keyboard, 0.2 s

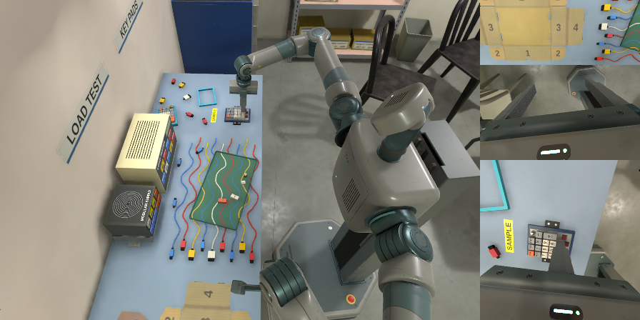R 2 1079 1090, -2 100 0, 100 2 -5, 0. L 71 847 144, 0 100 0, -10 0 100, 128. Base. Camera 1119, -1 81 58, 100 1 0

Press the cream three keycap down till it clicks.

R> r15
